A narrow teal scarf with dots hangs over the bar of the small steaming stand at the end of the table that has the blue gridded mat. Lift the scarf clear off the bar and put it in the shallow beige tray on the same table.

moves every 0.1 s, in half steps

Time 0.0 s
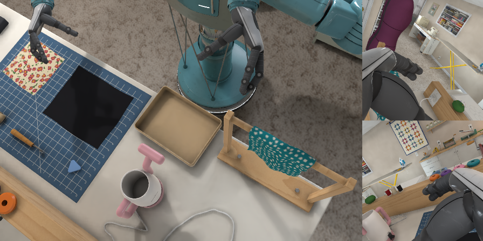C571 R385707383569531434434489426096t515488623i521606624m504606625e406745470 L504660331435532431427500568096t515512623i521394624m504394625e579669358

hold
L502498491503502497500t500494501i500506501m500506500
L505496480507506490500t500489501i500511501m500512500
L511494467509512481500t500489501i500512501m500512500
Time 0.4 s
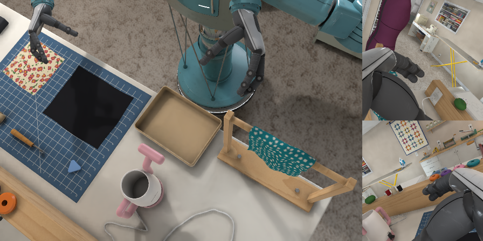C571 R385707383569531434434489426096t515488623i521606624m504606625e406745470 L505660329435536433429501570090t515506624i521401626m504400625e581669359

L519492458512518475500t500488500i500511500m500512500
L526494456507522474500t500488500i500511500m500512500
L528496460502522472500t500499500i500499500m500501500
L531500469496520472500t500489500i500506500m500504500
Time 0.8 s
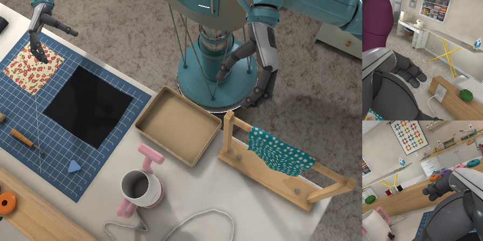C571 R385707383569531434434489426096t515488623i521606624m504606625e406745470 L510659320435554446442511581068t515494625i521411626m504412625e589672364

L531504474493520472500t500497500i500503500m500503500
L533506479489520471500t500497500i500503500m500505500
L535508483489518471500t500496500i500502500
L535508486489516471500t501483498i500511499m500505499
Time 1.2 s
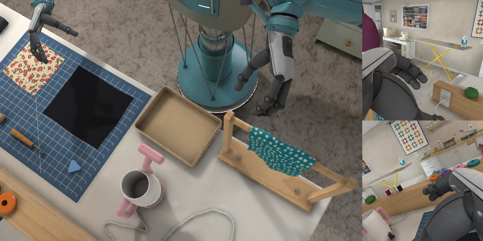C571 R385707383569531434434489426096t515488623i521606624m504606625e406745470 L518661316441564451459528586055t515487625i521417626m504417625e598675370

L535510488489516471500t500500499i500501500m500501500
L534512490487518469500t500505500i500498500
L535512491487518469500
L534512493487516472500
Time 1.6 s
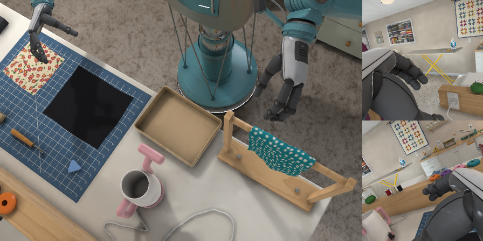C571 R385707383569531434434489426096t515488623i521606624m504606625e406745470 L526664314450572452478544587055t515488624i521418626m504418625e604678377

L534512493487516472500
L534514493487516469500t500501500
L532514494487516469500
L532514494487514469500
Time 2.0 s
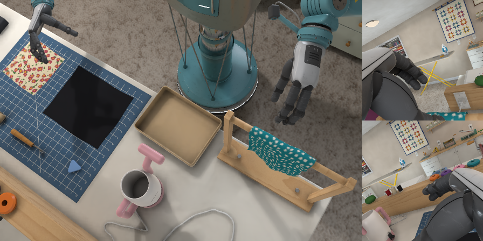C571 R385707383569531434434489426096t515488623i521606624m504606625e406745470 L533667312461577450499554584056t515489624i521418626m504418625e609680384

L532514494487514469500
L532516494487516469500e515512525
L532516494486516471500
L528512496488512475500
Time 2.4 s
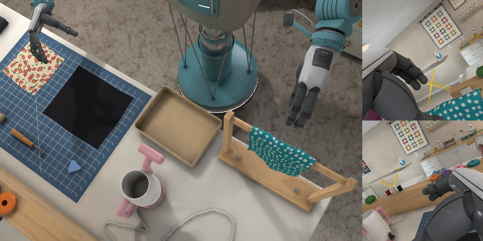C571 R385707383569531434434489426096t515488623i521606624m504606625e406745470 L541670311473579446521560577056t515489624i521418626m504418625e612682390

L524512497490510478500
L515506498494506486500
L507504498498502493500
hold
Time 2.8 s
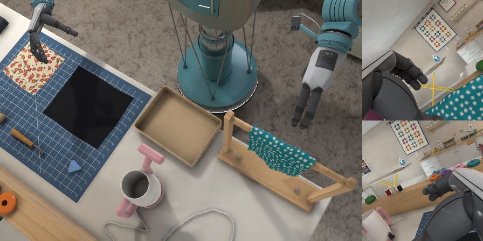C571 R385707383569531434434489426096t515488623i521606624m504606625e406745470 L544672310478580444529560574056t515489624i521418626m504418625e614683393

hold
L497502497t500499500m500501500
L488518478t500495500i500505500m500505500
L477538457
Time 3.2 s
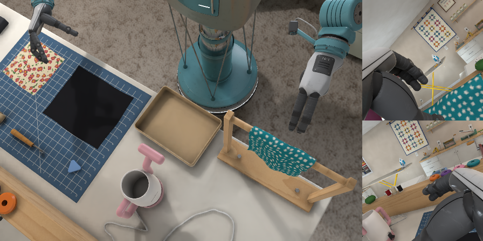C571 R385707383569531434434489426096t515488623i521606624m504606625e406745470 L542674307478580444529560574051t515486624i521420626m504421625e613682392

L472550447t500495500i500505500m500505500
L474552452499502501500t500496500i500506500m500505500
L481542464t500496500i500506500m500505500
L489530476t500496500i500506500m500505500
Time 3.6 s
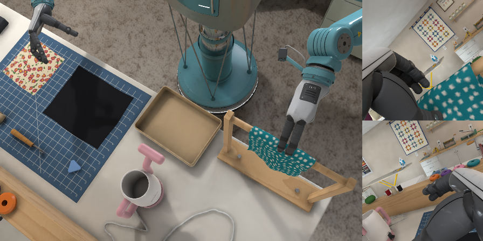C571 R385707383569531434434489426096t515488623i521606624m504606625e406745470 L537684298477579444530561574039t516481624i521427626m504427625e611681387

L494516489t500496500i500506500m500505500
Lt500496500i500506500m500505500
Lt500496500i500506500m500505500
Lt499496500i500506500m500505500
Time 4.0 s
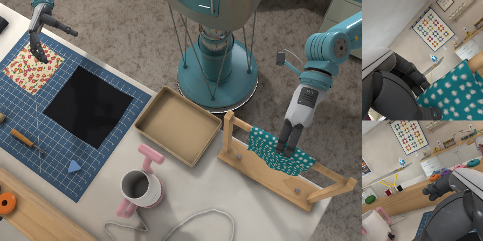C571 R385707383569531434434489426096t515488623i521606624m504606625e406745470 L536686297477579444530561574028t516476624i521435626m504433626e610681386

Lt499495500i500506500m500505500
Lt500495500i500507500m500506500
Lt500495500i500508499m500507499
Lt500495500i500509499m500507499
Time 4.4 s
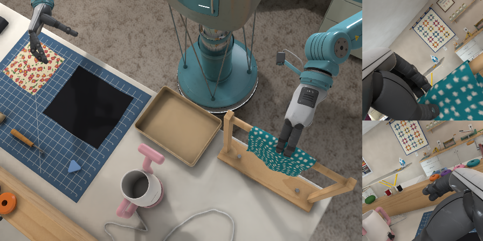C571 R385707382569531434434489426096t515488623i521606624m504606625e406745470 L536685297477579443530561573019t515471625i521438627m504435627e610681386

Lt500495500i500504499m500502499
Lt500495500
L503504503t500495500
L504500504t500494500
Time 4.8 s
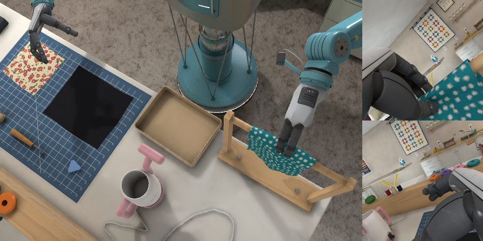C571 R385708383569531434434489426096t515488623i521606624m504606625e406745470 L536685297477579444530561573017t515467625i522437627m504434627e610681386

L503496506t500493499
L505494507t500492499
L505490507t501494498i499508498m500504498
L503488506t501491497i499511497m500505498
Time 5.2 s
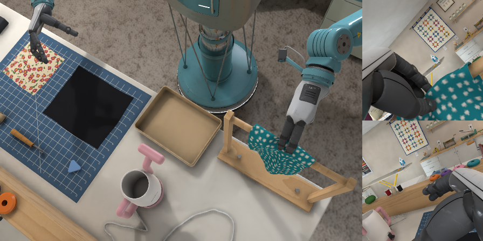C571 R385707383569531434434489426096t515488623i521606624m504606625e406745470 L537683298477579444530561574008t515462624i521440626m504437625e610681387

L502486504t501489496i499512496m500505498
L502482504t501491497
L499472504
L499458504497500500500
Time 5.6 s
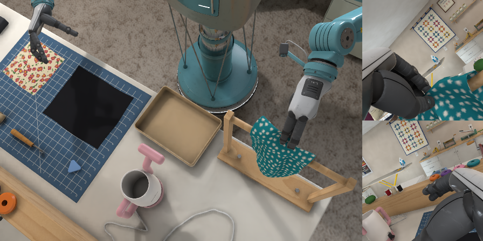C571 R385707383569531434434489426096t515488623i521606624m504606625e406745470 L537678299477579444530561573001t515458623i521444625m504440624e610681386

L497438503493500502500
L497418503492500503500
L496408504490500505500
L496406504490500505500
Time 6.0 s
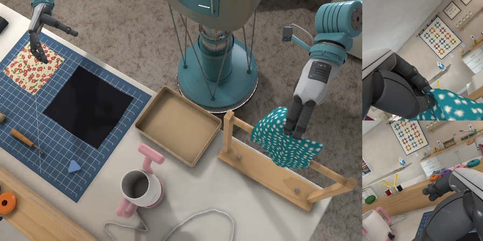C571 R385707383569531434434489426096t515488623i521606624m504606625e406745470 L537663300475576439528565570001t515458623i521444625m504440624e608679382

L494408503490500505500
L494408503490500505500
L496408504489500503500
L496410504490500502500
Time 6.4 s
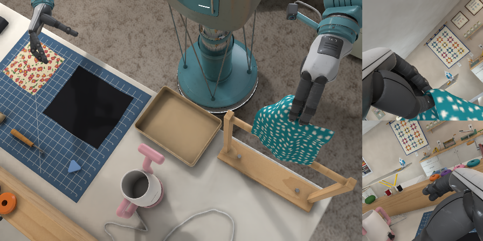C571 R385707383569531434434489426096t515488623i521606624m504606625e406745470 L535640301473570434526572564001t515458623i521444625m504440624e602676375

L496424504492500503500e470476473
L497442503494500503500e479476484
L499468501496500502500
hold
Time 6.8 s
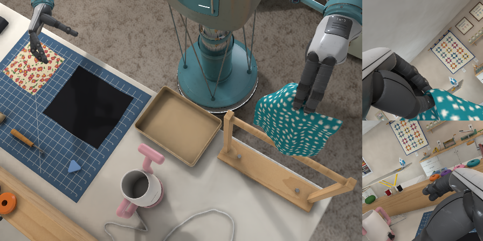C571 R385707383569531434434489426096t515488623i521606624m504606625e406745470 L535630301471567431526574562001t515458623i521444625m504440624e597671371

L500500500
hold
hold
hold
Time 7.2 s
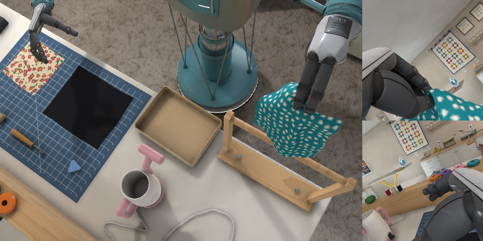C571 R385707383569531434434489426096t515488623i521606624m504606625e406745470 L535630301472567431525575562001t515458623i521444625m504440624e597671371

hold
L478504512500504500500t501491497i500508497m500503499
L453506530501510499500t502485494i499512495m500505498
L431508546501516499500t502484493i499513495
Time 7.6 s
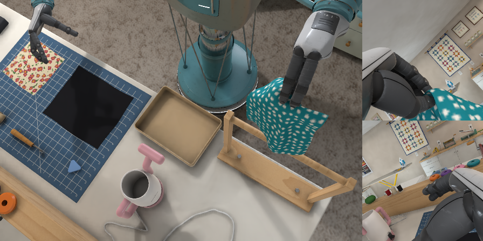C571 R385707383569531434434489426096t515488623i521606624m504606625e406745470 L528631305469567433529574561001t515458623i521444625m504440624e596671370

L419510553503520500500
L413512556503522500500
L412514558501522499500
L412514558501522499500t502484493e477486484
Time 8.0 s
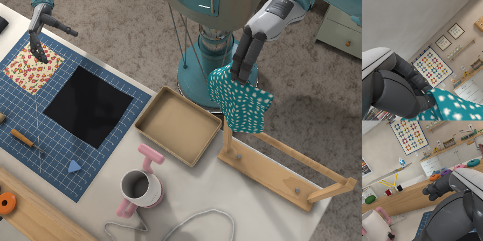C571 R385707383569531434434489426096t515488623i521606624m504606625e406745470 L509634318459568439539573556001t515458623i521444625m504441624e592669366

L413516556503522500500
L419528553504522498500
L427546547503524497500
L450572531503522497500
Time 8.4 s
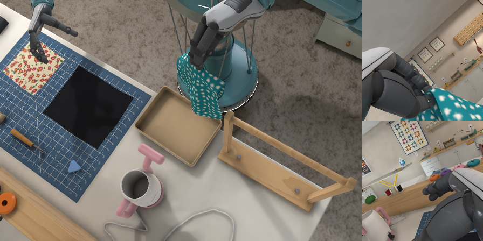C571 R385707383569531434434489426096t515488623i521606624m504606625e406745470 L492642329451570448549571550001t515458623i521444625m504441624e587668363

L475594515504518496500
L489606506504516496500
L494608503504516496500
L494606503504516496500
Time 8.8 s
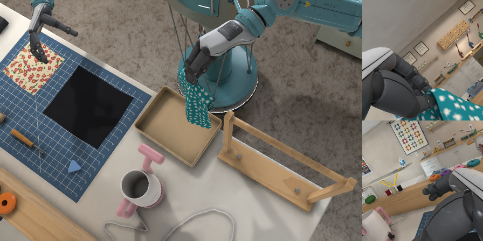C571 R385707383569531434434489426096t515488623i521606624m504606625e406745470 L489664330448573456557568546001t515458623i521444625m504441624e594676367

L494606503505516494500
L494608500505516494500
L494608500505516494500
L494606503504516496500
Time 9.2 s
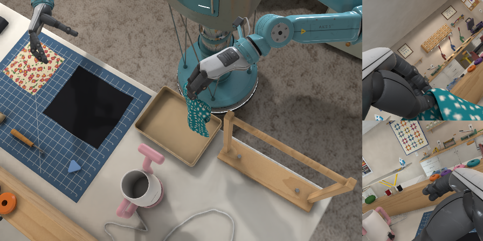C571 R385707383569531434434489426096t515488623i521606624m504606625e406745470 L488688331446577465564564541001t515458623i521444625m504441624e599681372

L493606505504514496500
L494608503504512496500
L493608502504510496500
L489606503504508496500
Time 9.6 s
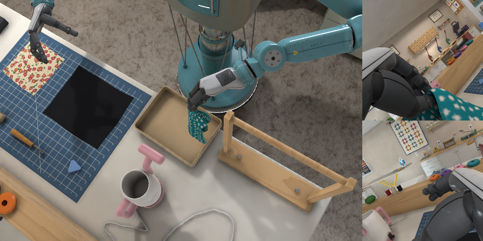C571 R385707383569531434434489426096t515488623i521606624m504606625e406745470 L486711332446579472570561537000t516458623i521444625m504441624e600684372

L482602508503506494500e478520480
L471592514
L463576517501502496500
L457568520501500496500
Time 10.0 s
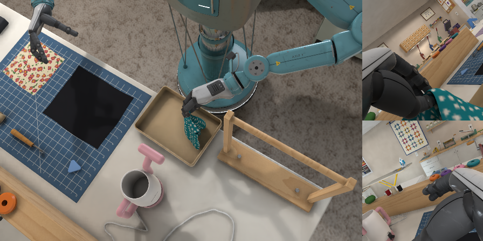C571 R385707383569531434434489426096t515488623i521606624m504606625e406745470 L480730335447581475573558536000t516458623i521444625m504441624e594690367

L451560521501498496500
L450560522501498496500
L453564519501498496500
L457568515501498496500
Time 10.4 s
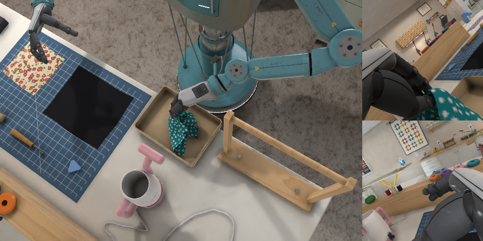C571 R385707383569531434434489426096t515488623i521606624m504606625e406745470 L469744340450583475574556538000t516458623i521444625m504441624e584701362

L461570513501500496500e453546489
L464572513501500496500e456544492
L466572510503500497500e459546498
L473560508503500497500e468540503
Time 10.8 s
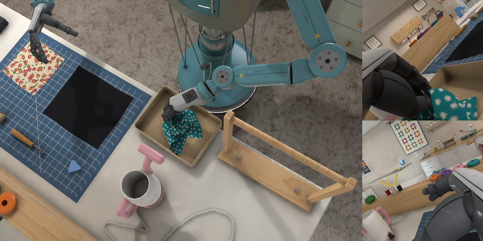C571 R385708383569531434434489426096t515488623i521606624m504606625e406745470 L462757342452584476575554539000t516458623i521444625m504441624e574711360

L480542507e476526503
L490520505e487514502
hold
hold
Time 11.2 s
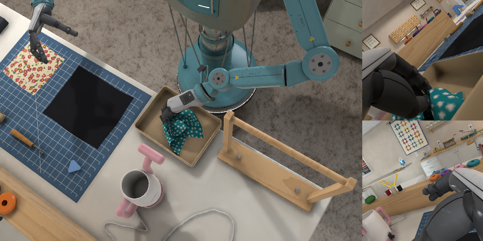C571 R385707383569531434434489426096t515488623i521606624m504606625e406745470 L460763343453585476576553539000t516458623i521444625m504441624e571715361

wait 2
Lt501488495i499510496m500502499
Lt500503499i500497499m500493500
Lt500521501i500482500m500484501
Lt500528502i500477501m500482502
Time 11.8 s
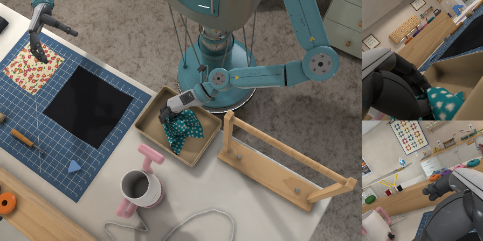C571 R385707383569531434434489426096t515488623i521606624m504606625e406745470 L460763343453585476576553539022t515469623i521433625m504430625e571715361

Lm500487501
Li500492500
Lt500507500
Lt500506500
Lt500506500
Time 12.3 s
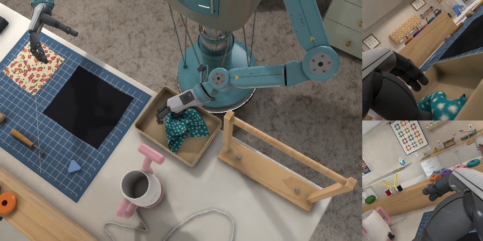C571 R385707383569531434434489426096t515488623i521606624m504606625e406745470 L460763343453585476576553539048t515484624i521421626m504420625e571715361

Lt500506500
L503494500
L506478503t500506500
L512452505499500501500
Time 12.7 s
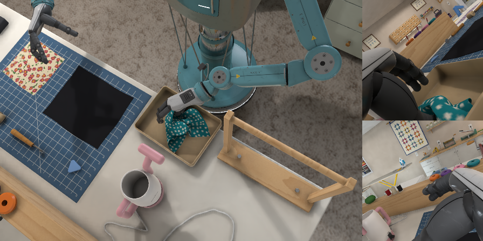C571 R385708382569531434434489426096t515488623i521606624m504606625e406745470 L460760343453585476576553539053t515488624i521421626m504420625e572713360

L516426509497502503500t500499500
L519410512499502504500t500497500
L522406512499502504500t500496500
L519416509e527448497
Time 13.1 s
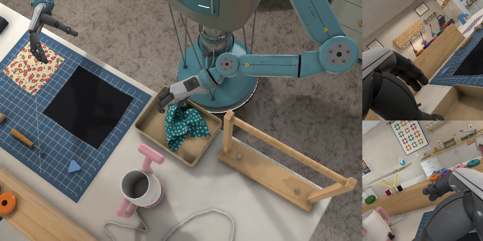C571 R385707383569531434434489426096t515488623i521606624m504606625e406745470 L465740345450583476574555537051t515487624i521421626m504420625e578704360

L515436508e518458498
L509460505e511474499
L503484503
L500496500
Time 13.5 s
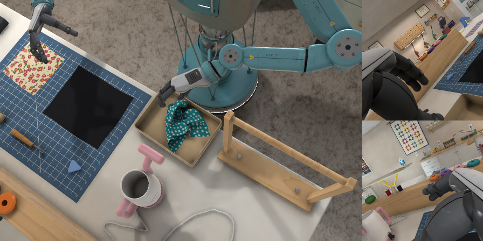C571 R385707383569531434434489426096t515488623i521606624m504606625e407745470 L467733346450583476574555537050t515486624i521421626m504420625e581698359

hold
hold
L500500500500500503500
hold
L500500500500500500500
